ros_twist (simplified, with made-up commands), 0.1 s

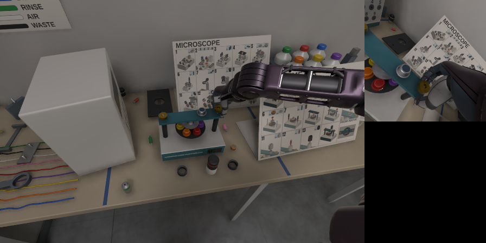R 506 -222 166, 0 0 -100, 100 3 0, 33, tips 12 16 104, 20 62 105, 6 63 105, -9 34 56, -18 33 50. Base. Head -12 48. Camera 129 -19 565, 65 -14 -74, -21 -98 0

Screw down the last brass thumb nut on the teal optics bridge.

twist: {linear: {x: 0.012, y: -0.093, z: -0.001}, angular: {x: 0.00, y: 0.00, z: 0.00}}
gripper: {position: 0.033}
thumb: {thumb_x: 0.000, thumb_y: 0.000, thumb_z: 0.000}
index: {index_x: 0.000, index_y: 0.000, index_z: 0.000}
middle: {middle_x: 0.000, middle_y: 0.000, middle_z: 0.000}
ring: {ring_x: 0.000, ring_y: 0.000, ring_z: 0.000}
little: {little_x: 0.000, little_y: 0.000, little_z: 0.000}
cmd_vel: {linear: {x: 0.000, y: 0.000}, angular: {z: 0.00}}
head: {pan: 0.00, tilt: 0.00}
